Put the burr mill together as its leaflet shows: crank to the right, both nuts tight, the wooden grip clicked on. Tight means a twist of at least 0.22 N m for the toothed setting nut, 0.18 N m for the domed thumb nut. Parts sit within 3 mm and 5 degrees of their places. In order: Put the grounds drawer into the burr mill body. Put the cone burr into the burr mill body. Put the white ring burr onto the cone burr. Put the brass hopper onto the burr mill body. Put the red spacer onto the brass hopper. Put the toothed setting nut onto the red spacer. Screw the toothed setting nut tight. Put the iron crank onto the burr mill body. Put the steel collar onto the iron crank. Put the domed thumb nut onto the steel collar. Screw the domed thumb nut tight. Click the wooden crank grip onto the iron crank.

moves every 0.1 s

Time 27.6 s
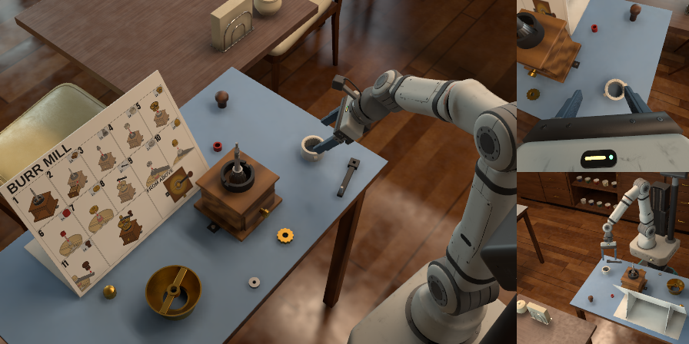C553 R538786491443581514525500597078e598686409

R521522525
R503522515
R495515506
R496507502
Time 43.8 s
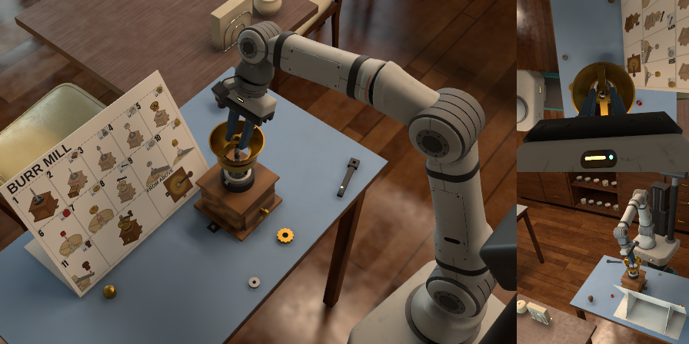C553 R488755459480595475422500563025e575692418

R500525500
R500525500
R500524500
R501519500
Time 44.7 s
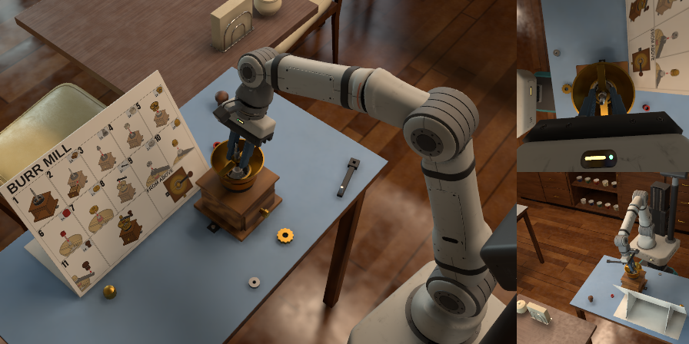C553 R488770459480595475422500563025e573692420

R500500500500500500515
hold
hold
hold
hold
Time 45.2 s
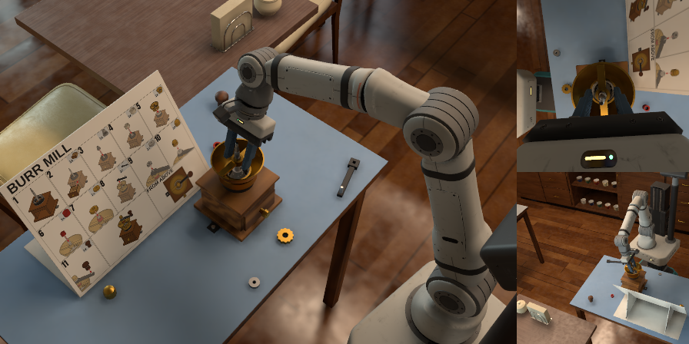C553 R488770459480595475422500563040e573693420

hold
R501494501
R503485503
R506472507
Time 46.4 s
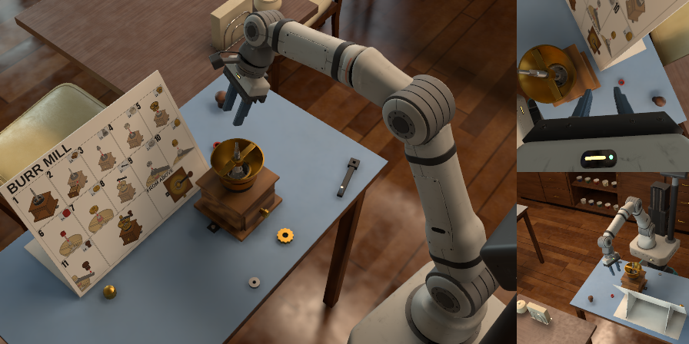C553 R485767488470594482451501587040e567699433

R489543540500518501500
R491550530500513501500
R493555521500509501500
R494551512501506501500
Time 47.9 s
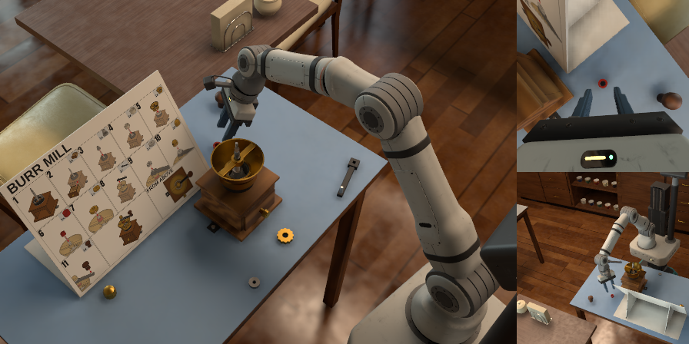C553 R478799502466593490471500596040e558710446

R491522497
R491522497
R492520497
R493516498
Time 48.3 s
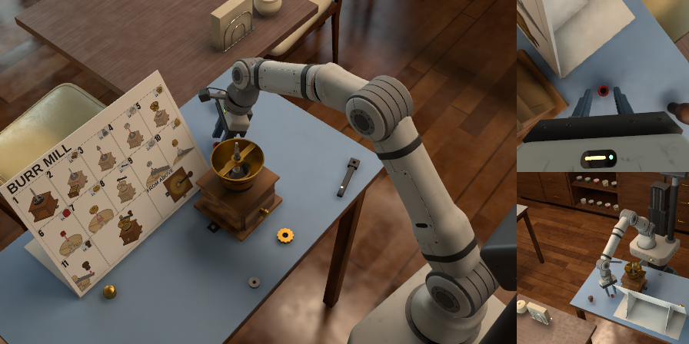C553 R475807501466593489471500596040e554713447

R496508499
R499503500
hold
R501500500500501500500
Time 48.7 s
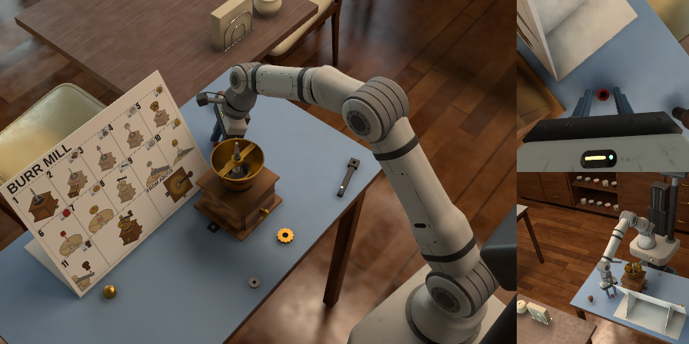C553 R474810501466593489471500596040e553714448

R500499500
hold
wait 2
R500500500500500500470
hold
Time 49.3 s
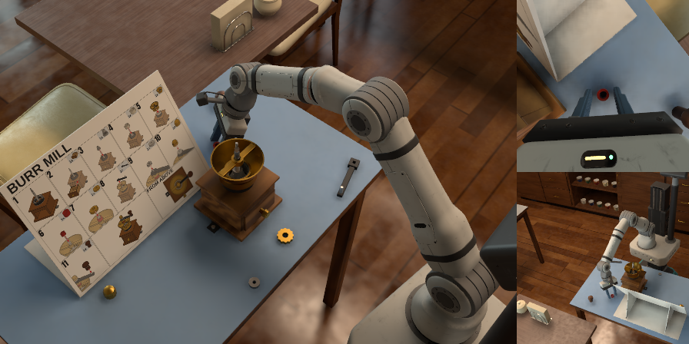C553 R474810501466593490472500596040e553714448

hold
hold
hold
hold
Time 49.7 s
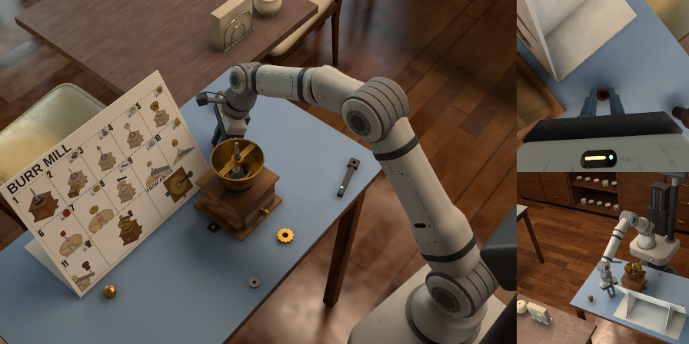C553 R474810501466593490472500596021e553714448

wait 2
R501489500
R503477499
R510463497500503500500
R517456493500506500500
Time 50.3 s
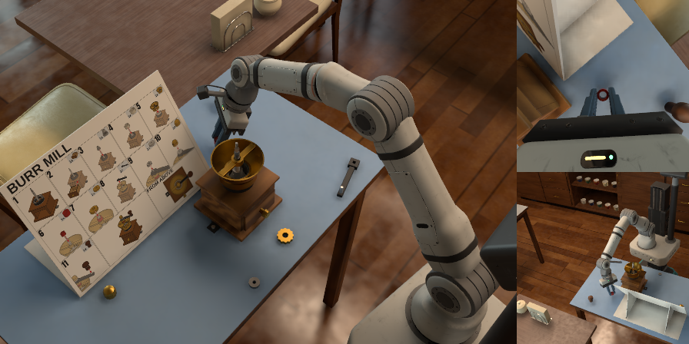C553 R474804501466593490472500596021e556711445

R524451491500508500500
R529450488500509500500
R529451486500511500500
R526451483499512500500
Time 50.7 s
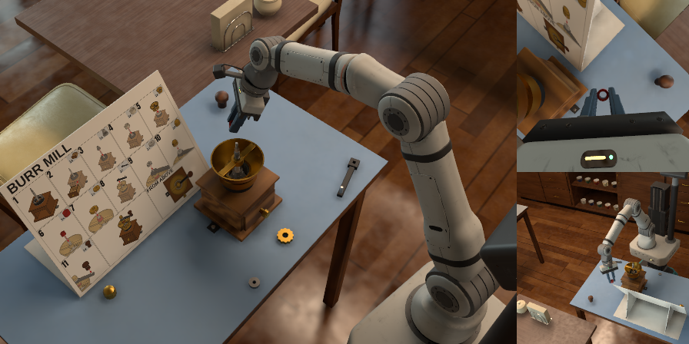C553 R484785497464593494484500599021e568699435

R520452477499514499500
R514453472499516499500
R506455464500518500500
R500458460500519500500
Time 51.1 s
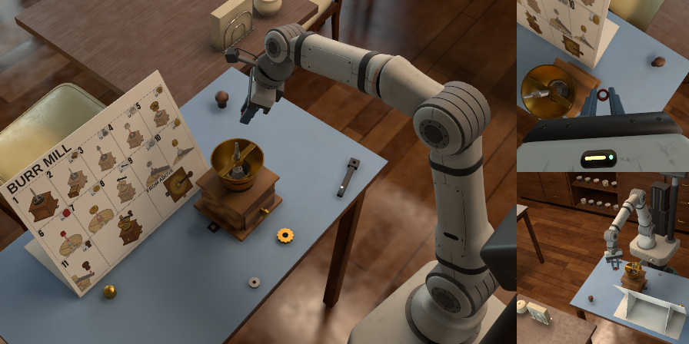C553 R492763485464593503508500600021e579691421

R495463457500520500500
R492465456499520500500
R491467455499520500500
R491471457499520500500
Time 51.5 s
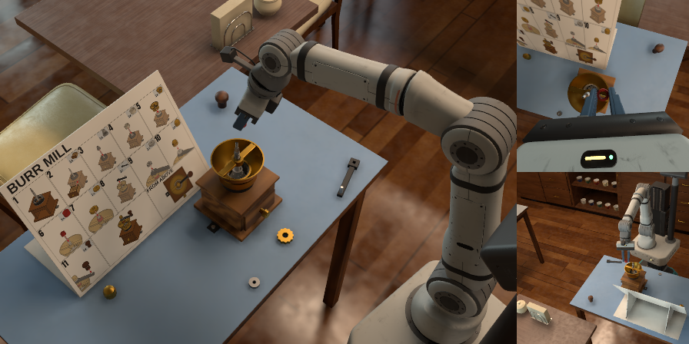C553 R490750470466593512532500595021e586687409

R494490469499514500500
R497508485499507500500
R499515496
hold
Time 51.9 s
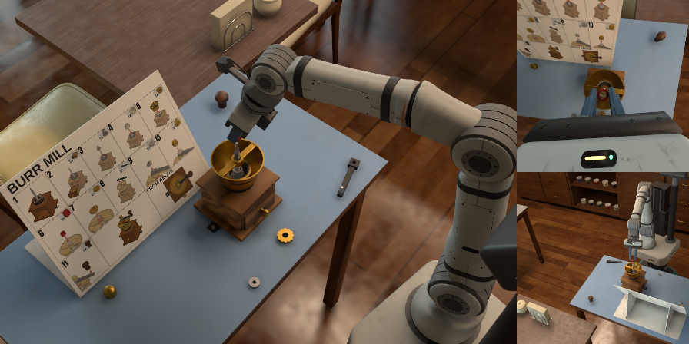C553 R488748459469594516547501588021e588687406

R500502500
hold
hold
hold
hold
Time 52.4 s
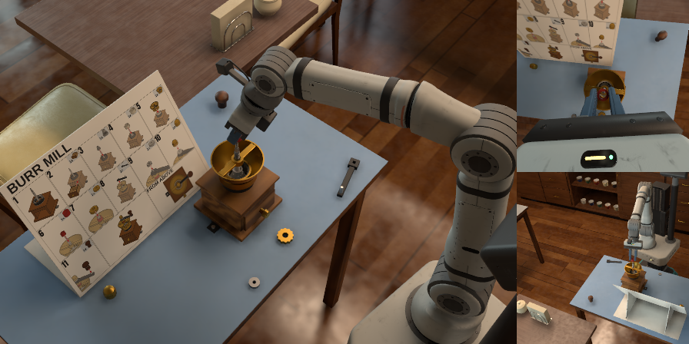C553 R488749459468593516547501588021e588687406

R501506500
R501513500501501500500
R500519500
R500521500
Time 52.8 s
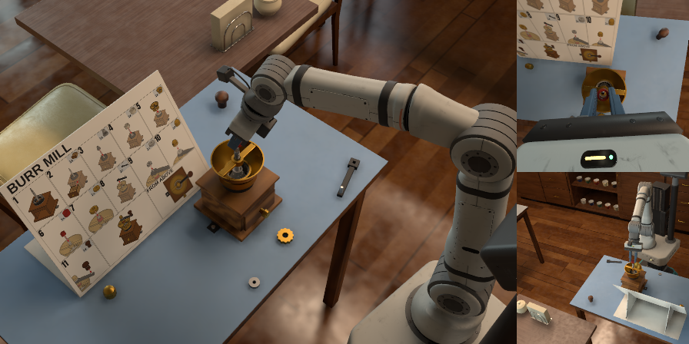C553 R488755459469593517548500588021e588687406

R500522500
R500521500
R500517500
R500514500
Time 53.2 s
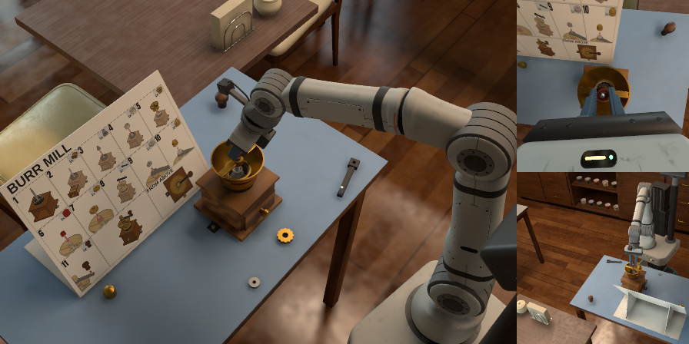C553 R488762459469593517548500588021e586687406

R501512500
R501510500
R501506500
hold
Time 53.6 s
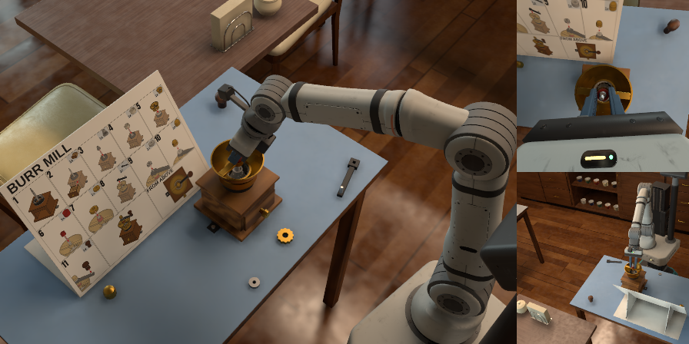C553 R488766460468593517548500588021e586687407

hold
hold
R501500500500500500515
hold
hold
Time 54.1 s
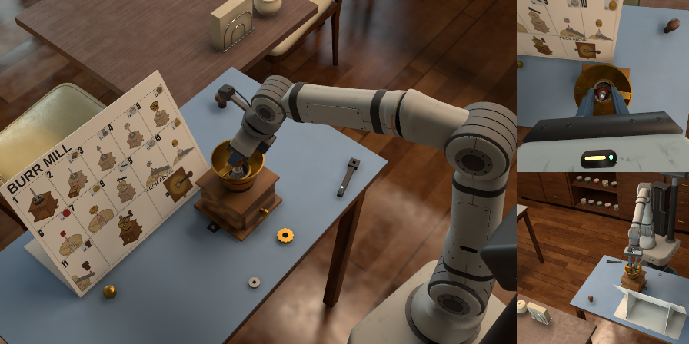C553 R488766460468593517548500588035e586687407

hold
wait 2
R501495499
R505485497
R510474493500500499518
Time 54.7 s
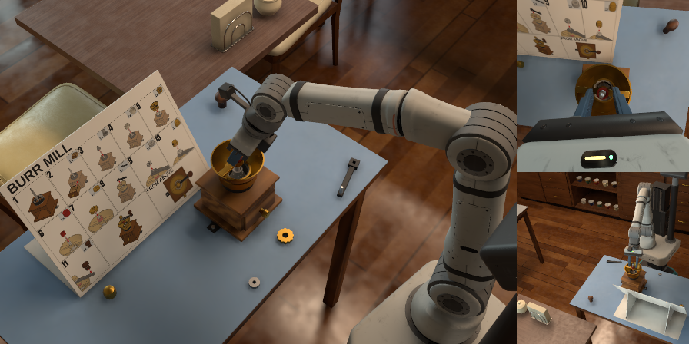C553 R489764459468593517548500588036e587687406

R517467489499501498500
R523479483497504495500
R530506475494509491500
R532532471492511488500
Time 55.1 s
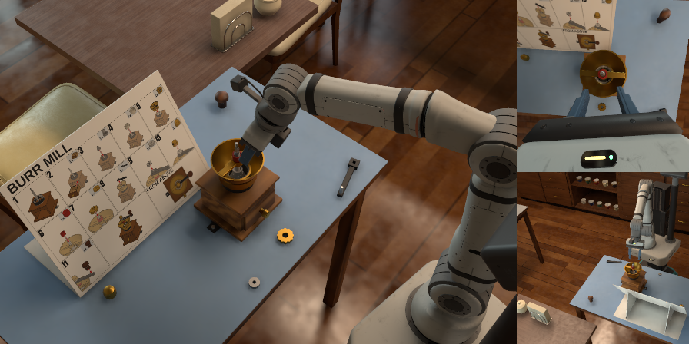C553 R498757453475596515553500585054e594686402

R530545472491511488500
R528549475492510489500
R524552477493509491500
R521553479493508492500
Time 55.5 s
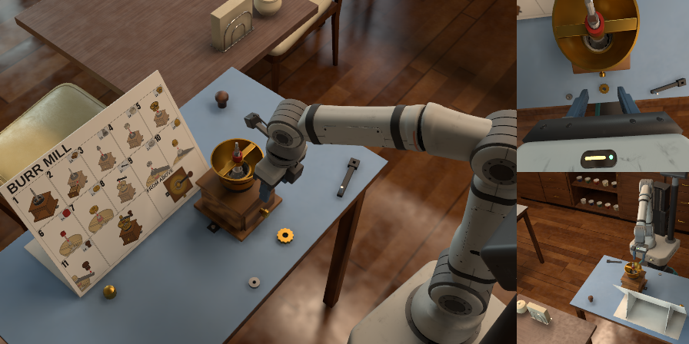C553 R509776442492599507565500576054e594686402

R520553481493507493500
R515547486494506494500
R509537492
R503524497
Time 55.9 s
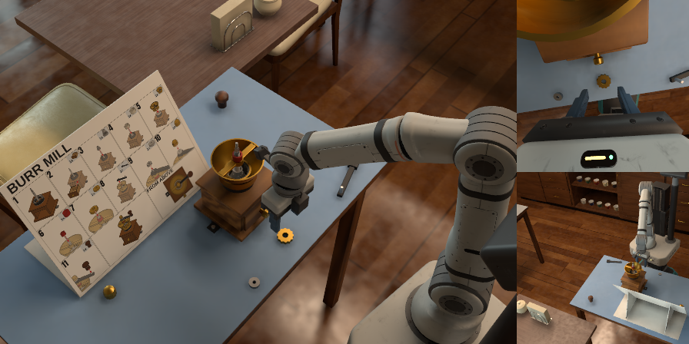C553 R515795436500600500571500571054e588687404

R501512499
R500504500
R500501500
hold
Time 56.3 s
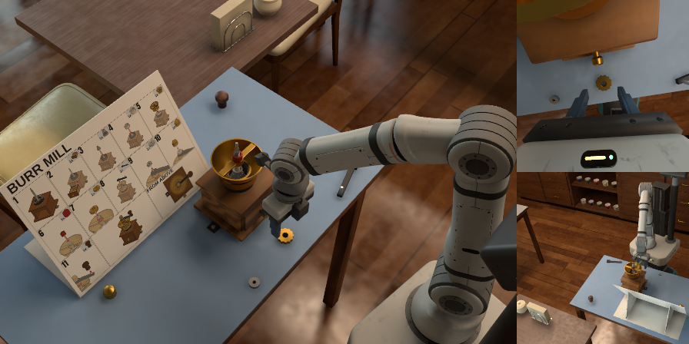C553 R516798436500600500571500571054e586687405

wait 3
R500507500
R500515501
R501522501
R501523501
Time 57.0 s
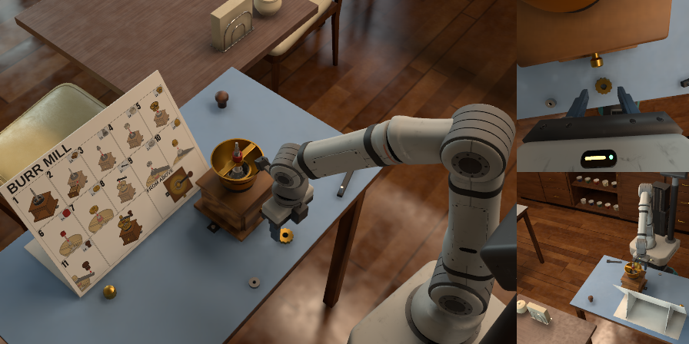C553 R516802436500600500570500571054e583688406

R501521500
R500517501
R500509500
R500503500
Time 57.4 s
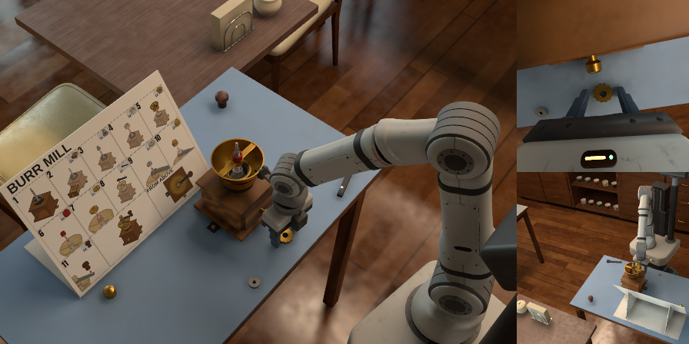C553 R516810437500600500570500571054e579689408

hold
hold
R500500500500500500470
hold
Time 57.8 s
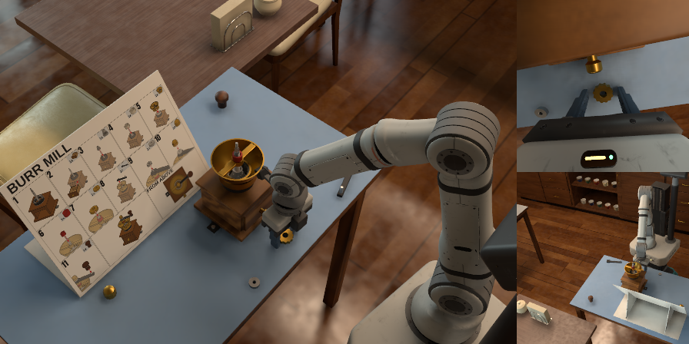C553 R516810437500600500570500571052e579689408

hold
hold
hold
hold
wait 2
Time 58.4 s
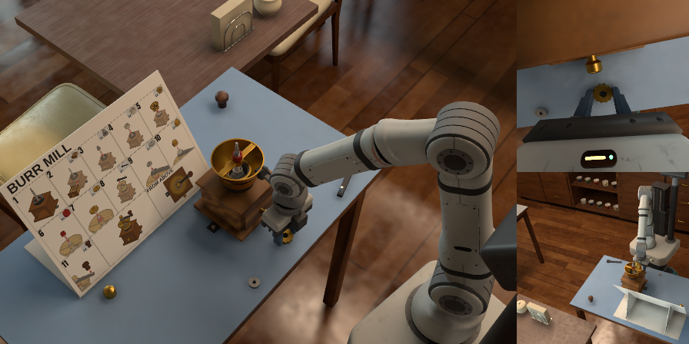C553 R516810437500600500570500571036e579689408

R500490500500499500500
R500478500500498500500
R499463501500493500500
R496453502500488500500
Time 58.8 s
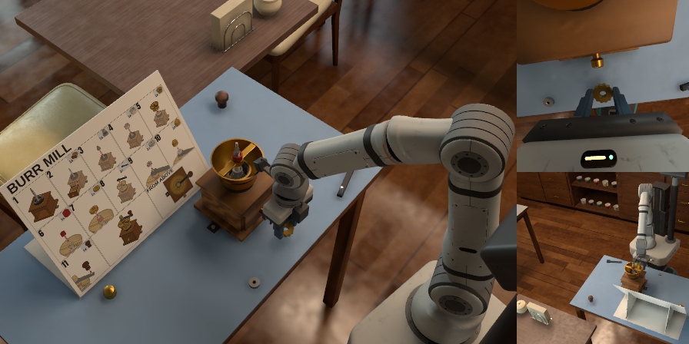C553 R515800437500600500566500575036e583688406

R494446502500482500500
R493444502500478500500
R493444503500476500500
R491445505500475499500
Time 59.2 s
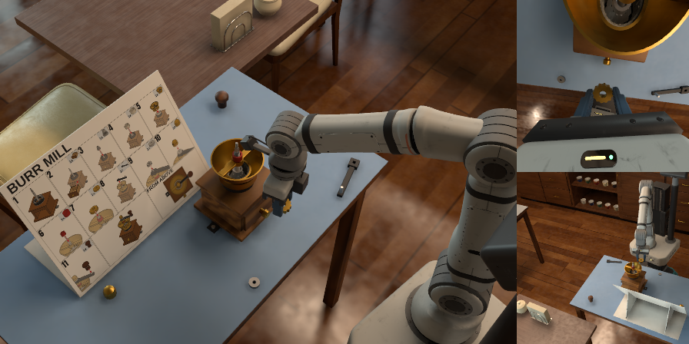C553 R513780438499600500544500590036e592686402

R487446508500474499500
R482448511500472500500
R477453516500470500500
R472457520500469500500
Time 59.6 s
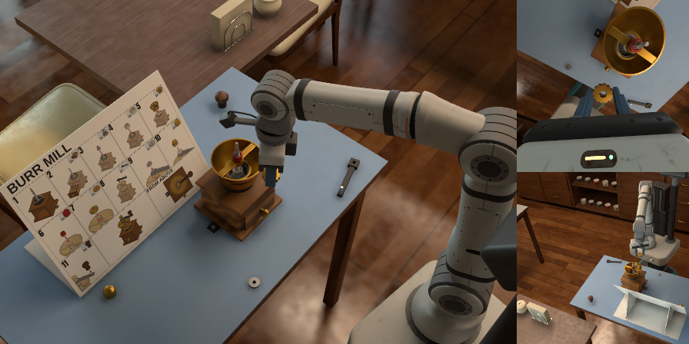C553 R505757443500600500501500600036e590686403

R465465525500468500500
R461472529500468500500
R460479530501469500500
R462486528501472500500
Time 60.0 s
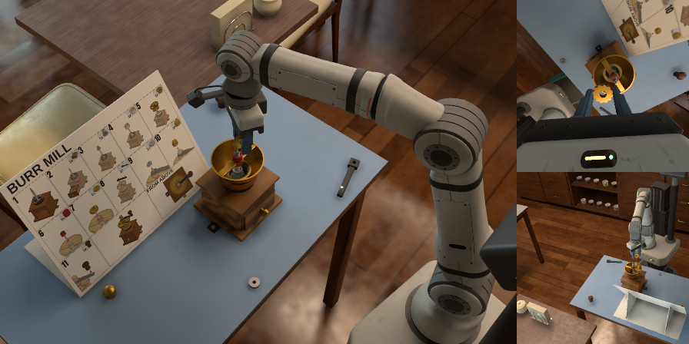C553 R490746454500600500458500591036e575690411

R475500519500481501500
R489513509500492501500
R498514502
R500507499501500500500
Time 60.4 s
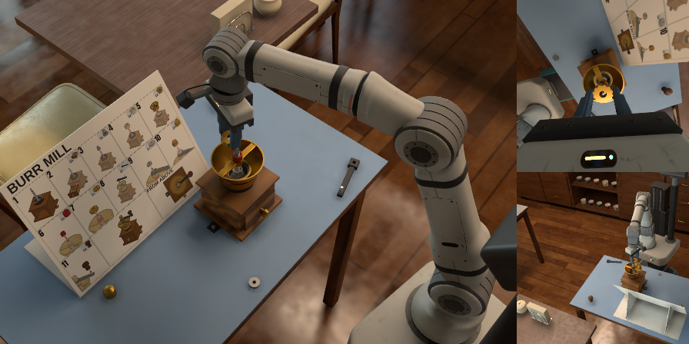C553 R485749457500600500448500585036e568693415

R500503500
hold
hold
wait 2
R505503502
